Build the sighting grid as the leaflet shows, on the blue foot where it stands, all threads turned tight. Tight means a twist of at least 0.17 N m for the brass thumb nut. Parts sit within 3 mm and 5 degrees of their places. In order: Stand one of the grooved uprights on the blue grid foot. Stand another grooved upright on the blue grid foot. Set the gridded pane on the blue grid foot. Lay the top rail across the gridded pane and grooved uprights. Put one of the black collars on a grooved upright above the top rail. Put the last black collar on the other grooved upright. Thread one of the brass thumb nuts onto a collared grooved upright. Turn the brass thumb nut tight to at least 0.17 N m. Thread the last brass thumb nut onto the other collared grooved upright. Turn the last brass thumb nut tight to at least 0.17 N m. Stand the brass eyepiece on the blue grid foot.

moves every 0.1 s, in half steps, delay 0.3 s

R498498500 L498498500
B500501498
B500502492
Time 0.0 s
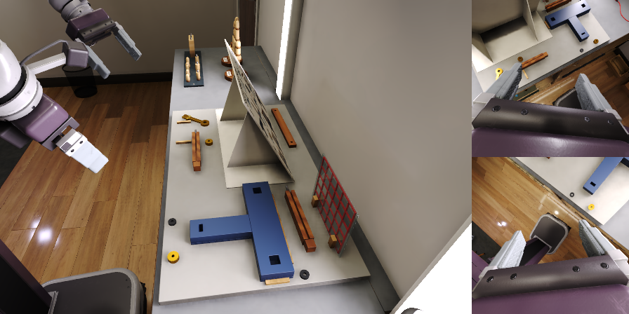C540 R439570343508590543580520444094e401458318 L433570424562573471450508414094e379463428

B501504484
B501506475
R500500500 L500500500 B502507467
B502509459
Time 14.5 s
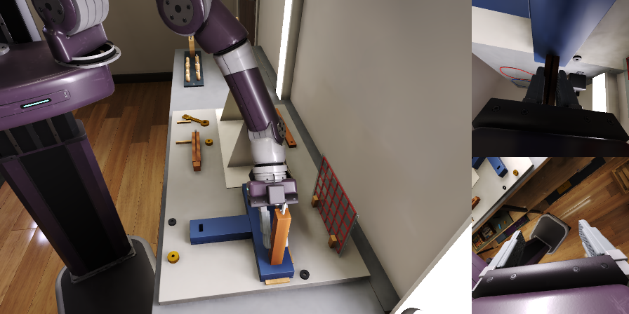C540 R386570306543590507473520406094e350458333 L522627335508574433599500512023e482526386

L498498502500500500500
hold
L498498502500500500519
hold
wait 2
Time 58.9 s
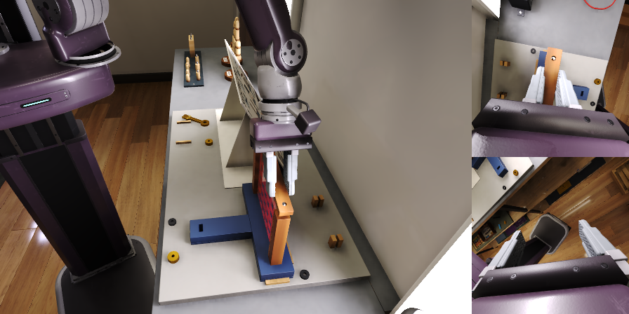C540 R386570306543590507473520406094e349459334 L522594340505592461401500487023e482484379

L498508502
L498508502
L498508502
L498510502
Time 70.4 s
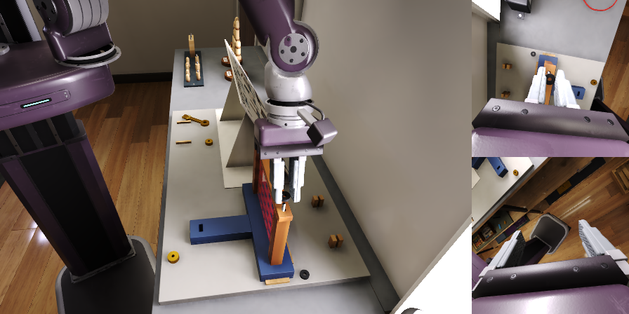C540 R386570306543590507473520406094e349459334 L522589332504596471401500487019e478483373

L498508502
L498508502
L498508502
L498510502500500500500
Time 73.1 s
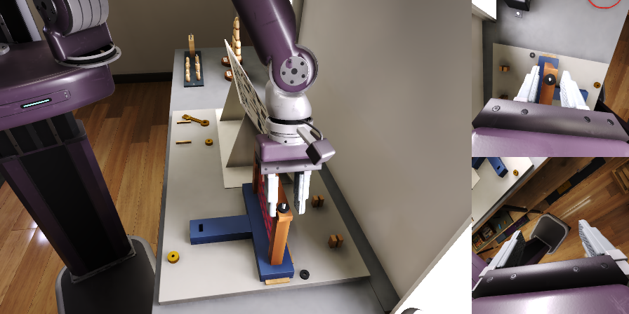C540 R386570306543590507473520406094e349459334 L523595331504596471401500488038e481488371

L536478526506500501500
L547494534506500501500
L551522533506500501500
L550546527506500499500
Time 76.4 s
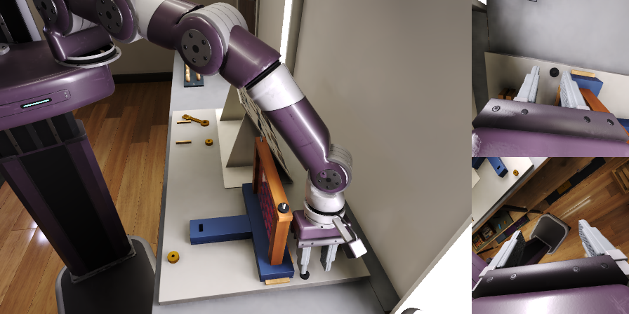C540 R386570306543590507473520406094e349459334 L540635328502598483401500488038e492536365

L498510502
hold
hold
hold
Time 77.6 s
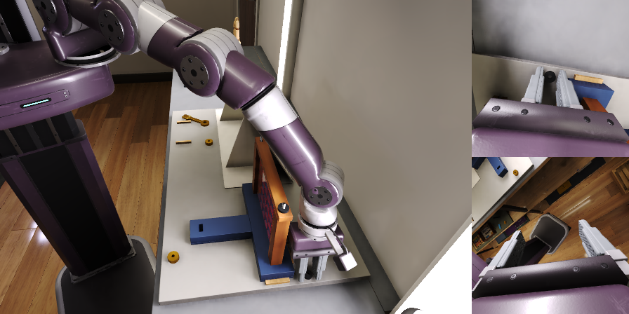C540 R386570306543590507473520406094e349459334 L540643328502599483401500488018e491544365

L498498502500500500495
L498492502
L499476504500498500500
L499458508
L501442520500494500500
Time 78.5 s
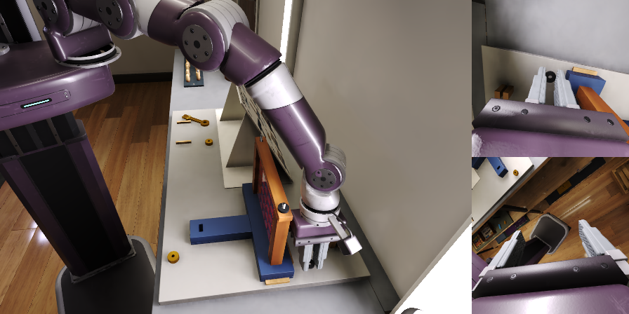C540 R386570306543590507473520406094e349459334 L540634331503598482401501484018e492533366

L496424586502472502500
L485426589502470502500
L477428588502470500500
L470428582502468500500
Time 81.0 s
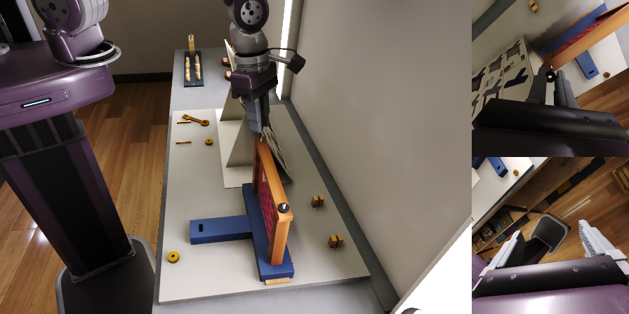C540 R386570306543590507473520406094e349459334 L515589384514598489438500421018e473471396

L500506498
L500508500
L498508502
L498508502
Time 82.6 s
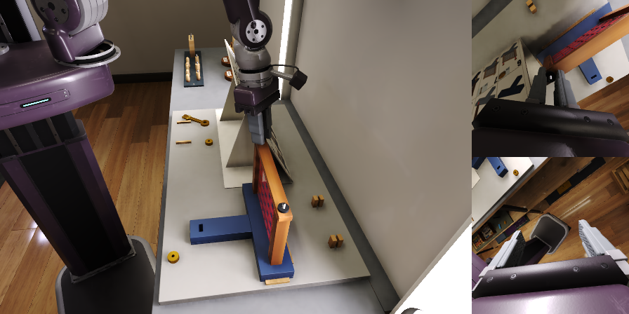C540 R386570306543590507473520406094e349459334 L517596383514598489439500421018e478477395

hold
hold
L500498500
hold
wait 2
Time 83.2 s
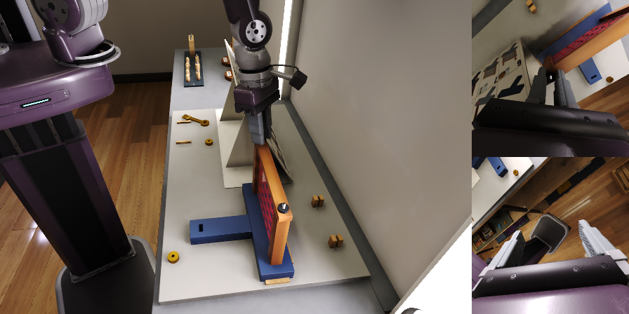C540 R386570306543590507473520406094e349459334 L517596382514598489439500421018e478477395

hold
L498498502500500500520
hold
hold
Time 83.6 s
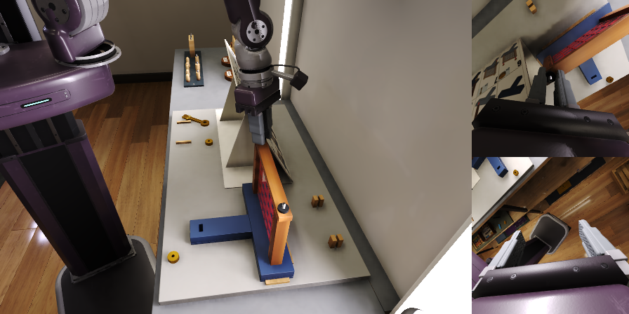C540 R386570306543590507473520406094e349459334 L517596382514598489438500421018e478476395

hold
hold
L496492499
L492486497500502500500
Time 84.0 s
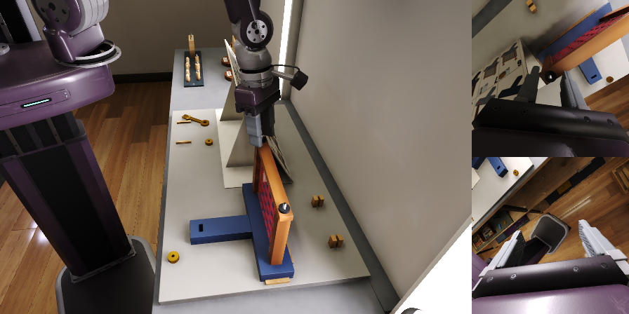C540 R386570306543590507473520406094e349459334 L517596383514598489438500421038e478476395

L484478489502510500500
L473474479502522500500
L457480465504536501500
L443492452506548501503
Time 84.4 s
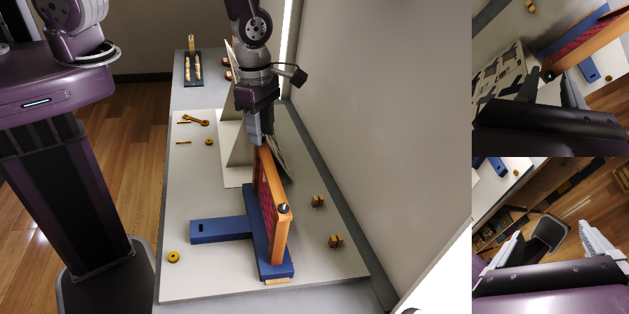C540 R386570306543590507473520406094e349459334 L516594382514599489437500422038e477475394

L434512443508560501500
L431532440508564501500
L431550440506562503500
L434560443506558503500
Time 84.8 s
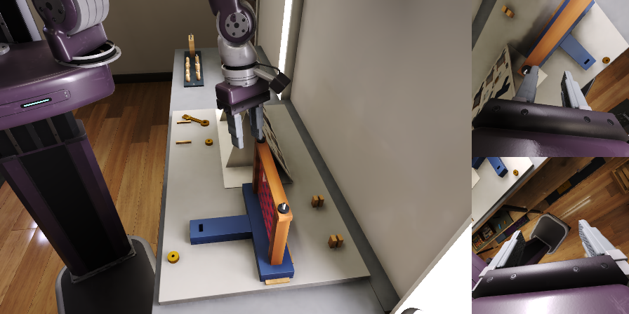C540 R386570306543590507473520406094e349459334 L507591373510599490417503444041e472472390

L438566445506558501500
L440570448506556501500
L440572448506554501500
L442570448506554501500
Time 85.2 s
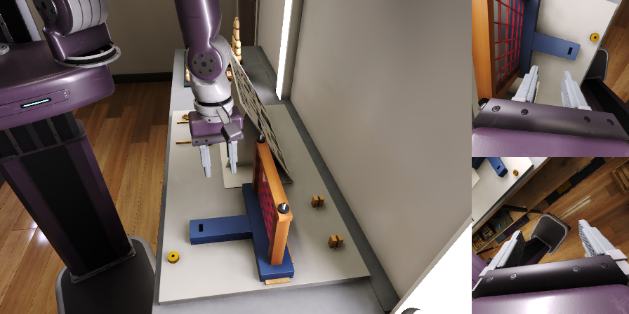C540 R386570306543590507473520406094e349459334 L492603360505600492401504487041e471478378

L442566446506554501500
L444560446504554503500
L451552453504548503500
L459540463504538501500
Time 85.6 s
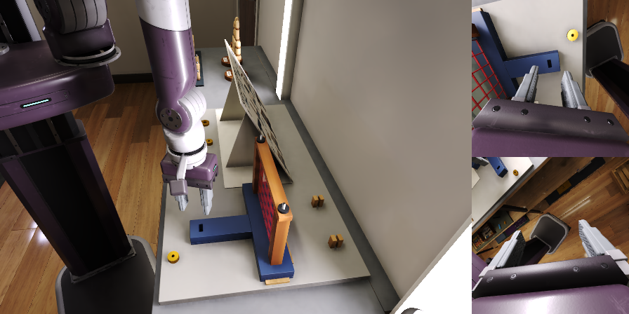C540 R386570306543590507473520406094e349459334 L480619349502600497404503527041e469491363

L472528471502528500500
L485516481500516500500
L493504491500508500500
hold
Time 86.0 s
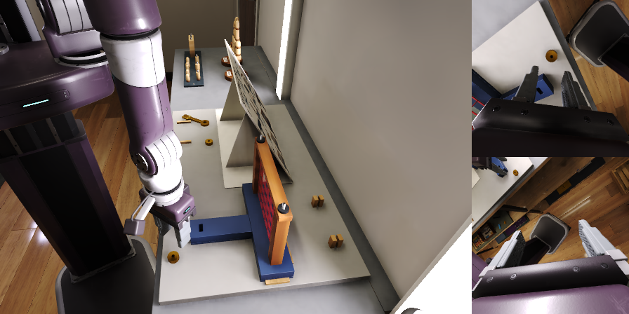C540 R386570306543590507473520406094e349459334 L470629341500600500416500555041e465502348

L502498500
hold
hold
hold
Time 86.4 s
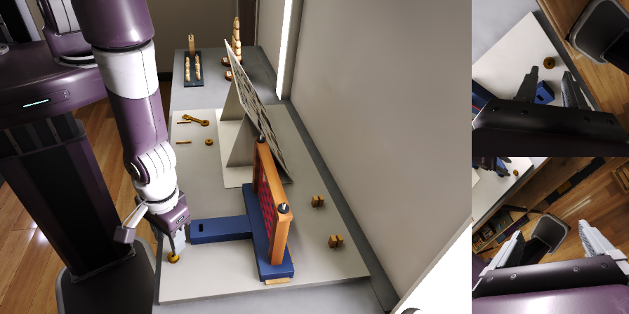C540 R386570306543590507473520406094e349459334 L468631338500600500421500561041e463504345

hold
hold
L499500504
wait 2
L500500500
L498510500
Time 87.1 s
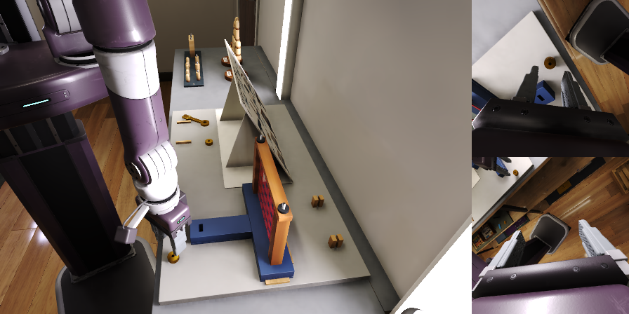C540 R386570306543590507473520406094e349459334 L468631338500600500421500561041e464504345

L498522500
L498536498
L499546496
L498542498
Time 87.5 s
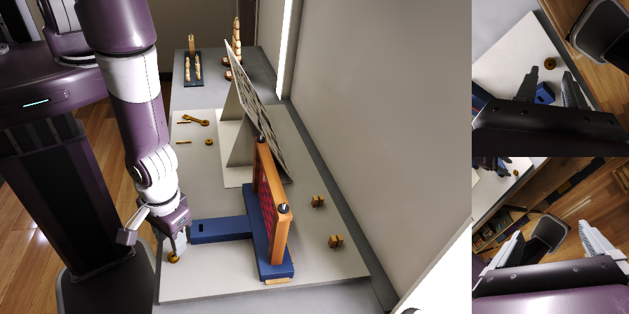C540 R386570306543590507473520406094e349459334 L468633338500600501421500561041e464505345

L500532500
L500518500
L500508500
L498502502
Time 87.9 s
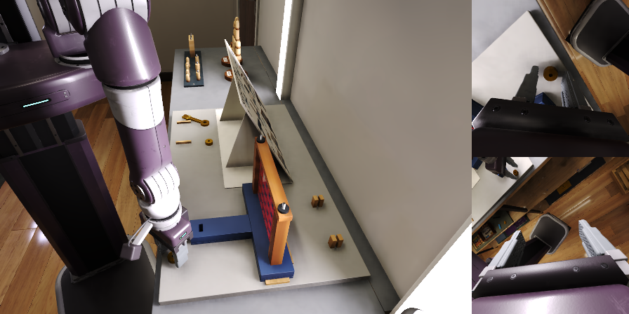C540 R386570306543590507473520406094e349459334 L468642337500600501421499561041e464514344

hold
hold
L498502502500500500488
hold
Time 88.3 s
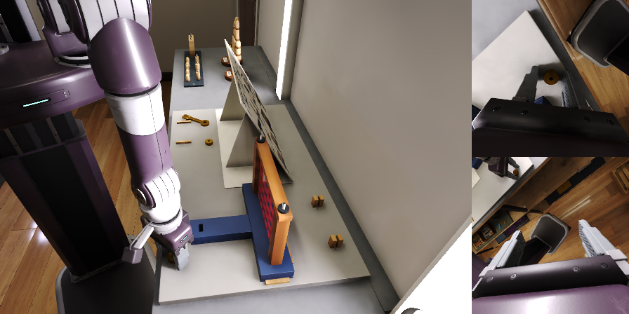C540 R386570306543590507473520406094e349459334 L468644337500600500421500561041e464517344

hold
hold
L500502502500500500483
hold
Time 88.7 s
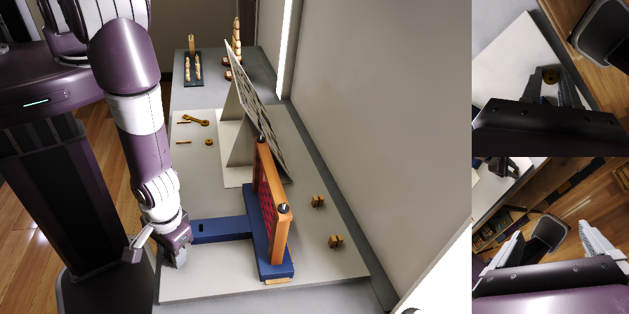C540 R386570306543590507473520406094e349459334 L468644337500600500421500561029e463517344

hold
hold
hold
hold
L500498502
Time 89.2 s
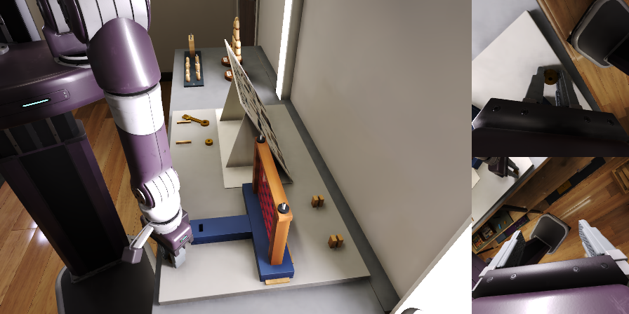C540 R386570306543590507473520406094e349459334 L468644337500600500421500561023e463517344

L500490502
L500476502
L504460501500496502500
L516446503500488502500
L530436503500480502500
L547430500497470504500
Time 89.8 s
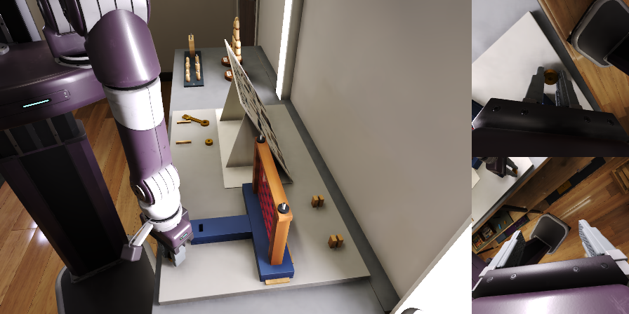C540 R386570306543590507473520406094e349459334 L468641337500600500421500561023e463515344

L561428500497460504500
L571426502499454504500
L575424502499452504500
L572420504500454502500
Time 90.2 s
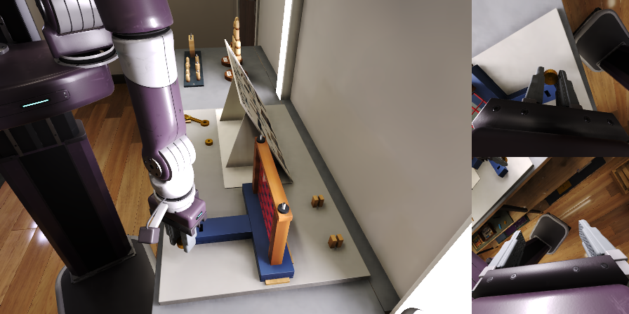C540 R386570306543590507473520406094e349459334 L477627337498600498411499546023e467503349

L572418504502454500500
L570418507502456500500
L572418508502454500500
L572428504504454499500
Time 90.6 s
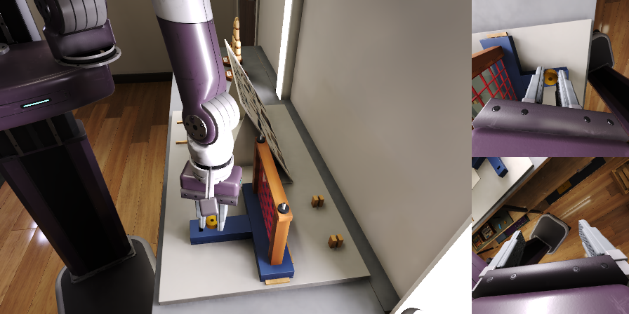C540 R386570306543590507473520406094e349459334 L493610337497600496401497513023e472490358

L573440500506452499500
L568458495505456497500
L559472487505462497500
L541486486503472496500
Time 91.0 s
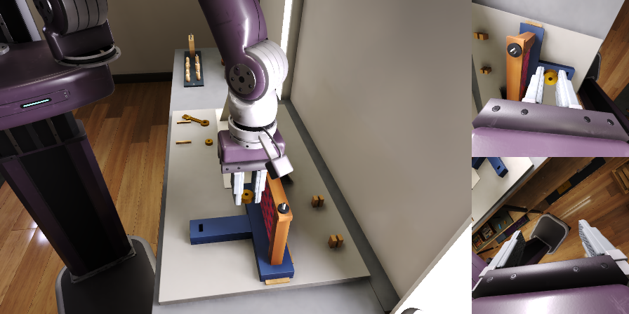C540 R386570306543590507473520406094e349459334 L507595338497600497402497482023e474483366

L524496488503482496500
L511498494500492498500
hold
hold
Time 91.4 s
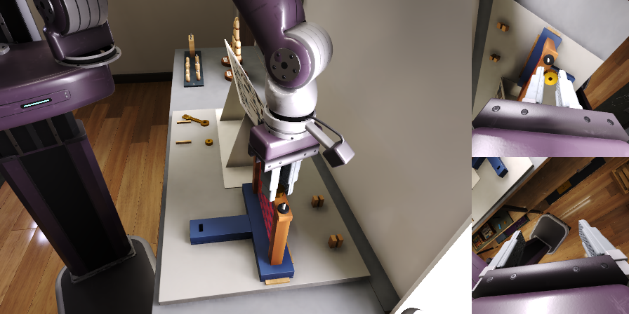C540 R386570306543590507473520406094e349459334 L520589336500600500411500454023e477485367

hold
hold
hold
L496498499
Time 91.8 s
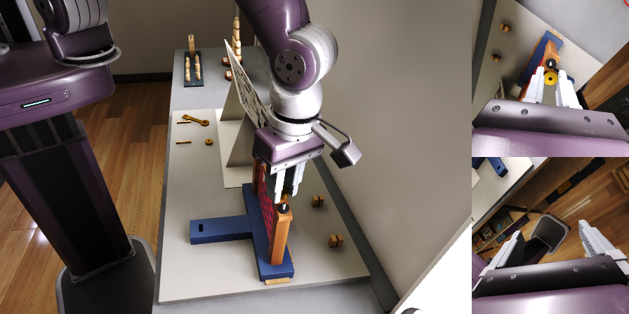C540 R386570306543590507473520406094e349459334 L521589335500600500412500452023e477486366

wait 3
L498498500
L500500498
L503500496
L503500496
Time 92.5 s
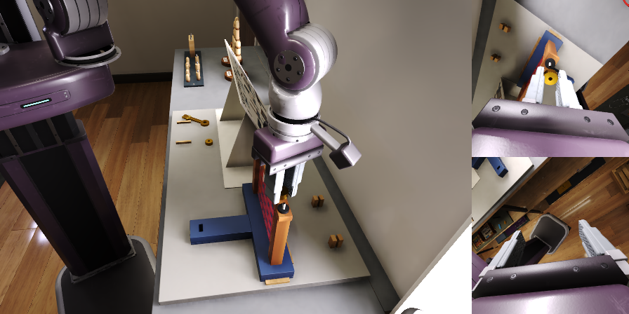C540 R386570306543590507473520406094e349459334 L521589335500600500412500452023e477486366

L503500494
L503502494
L503504496
L500504500
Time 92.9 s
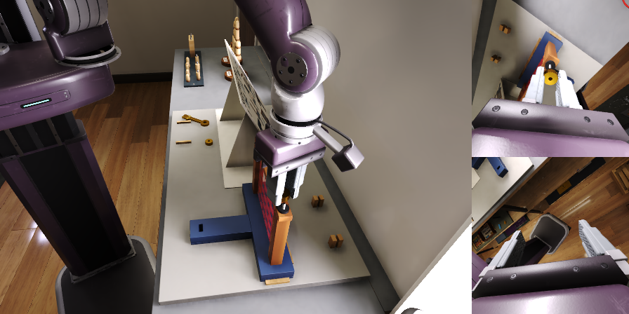C540 R386570306543590507473520406094e349459334 L521589334500600500412500452023e478487365

L500506500
L498508502
L498508502
L498506502
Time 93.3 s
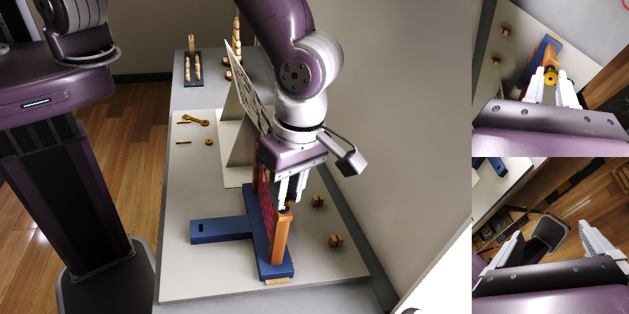C540 R386570306543590507473520406094e349459334 L522590333500600500412500452023e478489365

L498506502
L498508502
L498506502
L498504502
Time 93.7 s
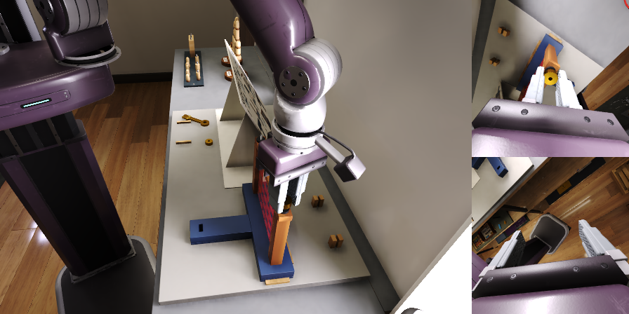C540 R386570306543590507473520406094e349459334 L522593333500600500412500452023e479490364

L498504502
hold
hold
L500498502
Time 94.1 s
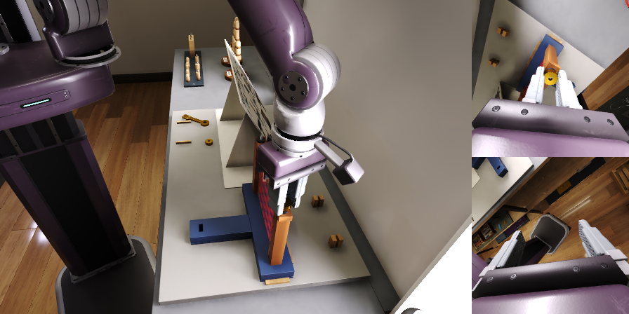C540 R386570306543590507473520406094e349459334 L522594333500600500412500452023e479491364

hold
hold
hold
L496502501500550500500
L496504501500600500500
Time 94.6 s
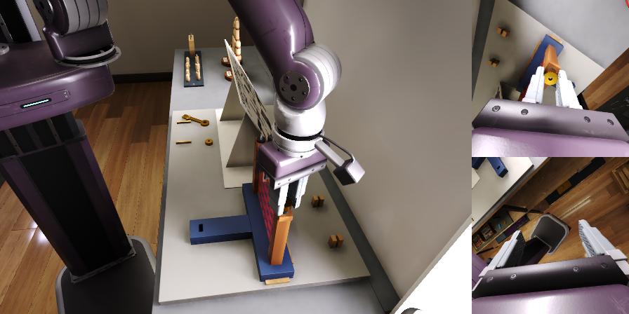C540 R386570306543590507473520406094e349459334 L523594333500600500412500452023e479491364

L496504501500618500500
L498504502500620500500
L498504502500620502500
L498504502500622502500
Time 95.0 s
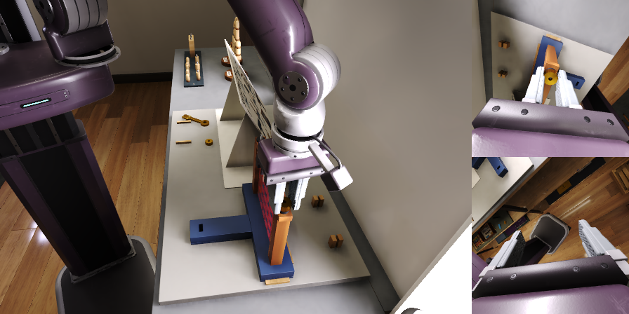C540 R386570306543590507473520406094e349459334 L522594333500600500403500475023e479491364

L498504502500622502500
L498504502500620502500
L498504502500620502500
L497504504500622500500
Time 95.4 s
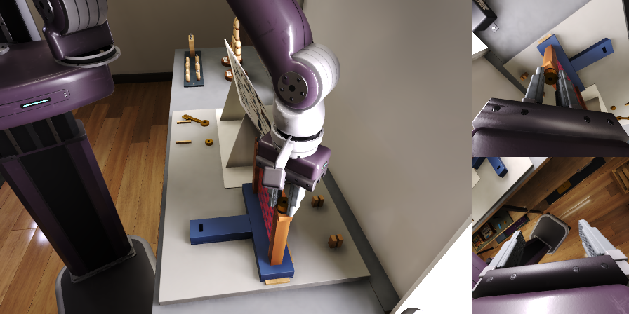C540 R386570306543590507473520406094e349459334 L522594333500600500420500559023e479491364

L497504504500622500500
L498504502500620502500
L498504502500620502500
L498504502500622500500
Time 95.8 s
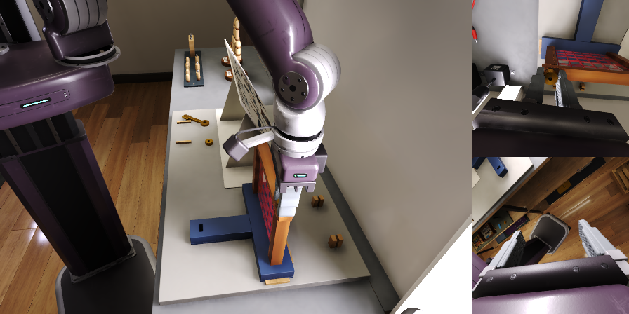C540 R386570306543590507473520406094e349459334 L522594333500600500508500600023e479491364

L498504502500620500500
L498504502500620500500
L497504504500620500500
L497504504500622500500
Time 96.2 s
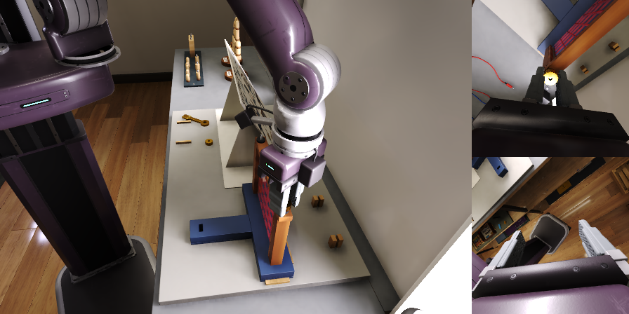C540 R386570306543590507473520406094e349459334 L522594333500600500583500556023e479492364

L498504502500622502500
L498504502500620502500
L498504502500620500500
L498504502500620500500
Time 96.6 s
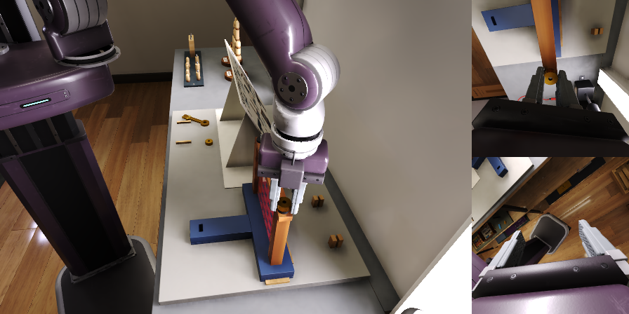C540 R386570306543590507473520406094e349459334 L522594333500600500596500470023e479492364

L498504502500622502500
L497506504500604502510
L497506504500522500508
L500500502498432500500
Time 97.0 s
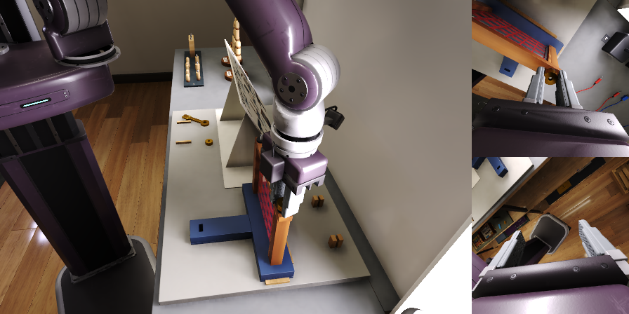C540 R386570306543590507473520406094e349459334 L522594333500600501537500407023e479492364

L498496502500388500500
L498496502500380500500
L498496500500380498500
L498498500502380498500
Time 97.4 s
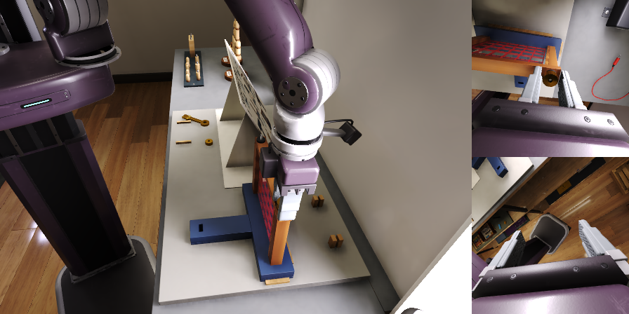C540 R386570306543590507473520406094e349459334 L522595333500600500519500402031e479492364

L498498502502380500500
L498498502500380500500
L498498502500380500500
L496498501500380500500
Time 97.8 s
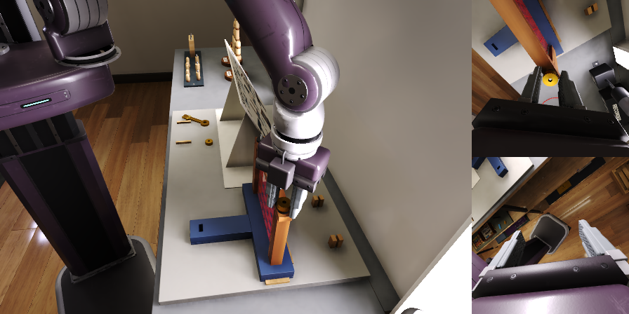C540 R386570306543590507473520406094e349459334 L522595333500600500589500454031e479492364

L498498502500380500500
L498498502500382500500
L498498502500382500500
L498498500500380500500
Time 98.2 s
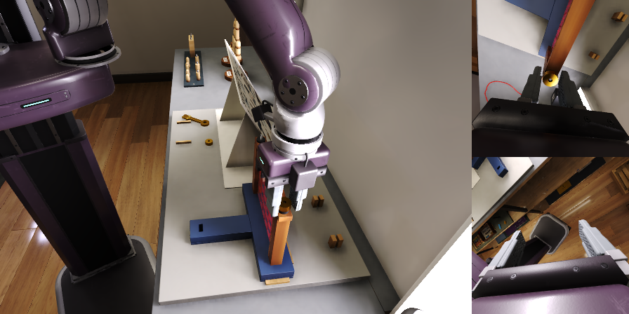C540 R386570306543590507473520406094e349459334 L522595333500600500591500541031e479492364

L498498500502380500500
L498498502502380500500
L500498502500380498500
L500498502500380498500
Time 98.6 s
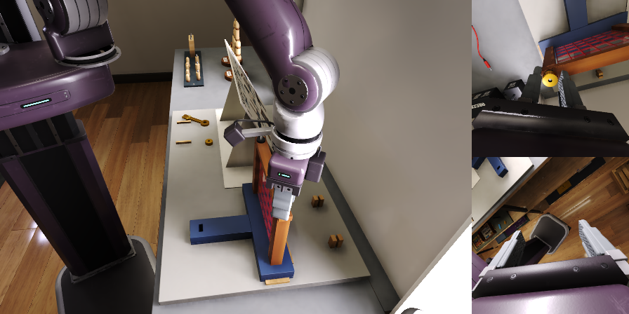C540 R386570306543590507473520406094e349459334 L522595333500600500526500597031e479492364

L498498502500378500500
L498498502500378500500
Re500500500 L498498502500380498500e503494496
L498498502500380498500
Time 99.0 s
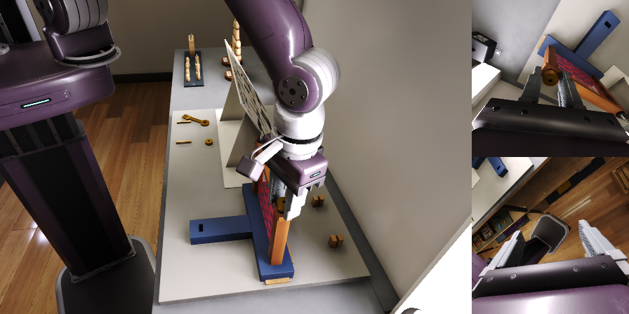C540 R386570306543590507473520406094e349459334 L522595333500600500441500581031e479493364

L498498500500380500500
L498498500500390500500
L498498502500430500500
L498498502500476500500
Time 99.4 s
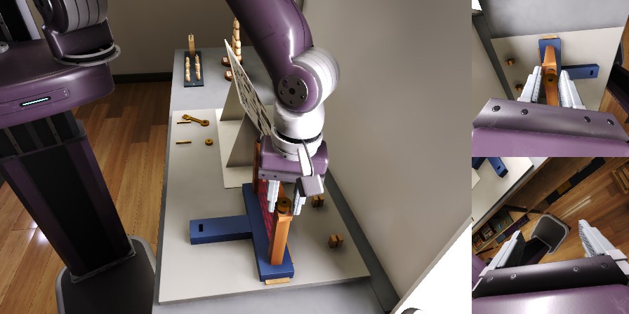C540 R386570306543590507473520406094e349459334 L522595333500600500400500503031e480492364

hold
hold
L498496502500550500486
L498498502500600500500
